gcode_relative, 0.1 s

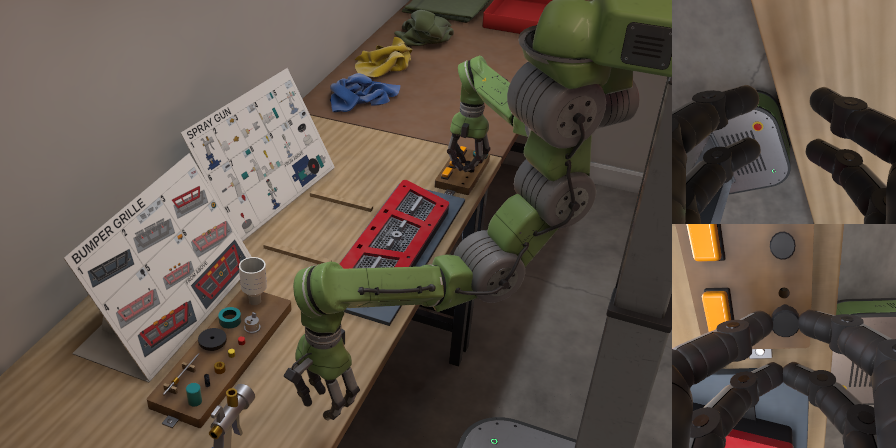R 383 -450 78, 0 0 -100, -100 0 0, 14, tips 18 -14 146, 18 16 146, -18 5 146, -18 -7 146. L 346 480 117, 0 0 -100, 96 -27 0, 29, tips 18 23 146, 18 -23 146, -18 -23 146, -18 23 146. Base. Camera -100 1379 1209, 35 -74 -58, -91 -42 0

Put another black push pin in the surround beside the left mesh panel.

T1 G91 G1 X0.8 Y19.1 Z6.0 A0.0 B0.0 C0.0 S0.0
T2 G91 G1 X0.0 Y0.0 Z0.0 A0.0 B0.0 C0.0 S29.6
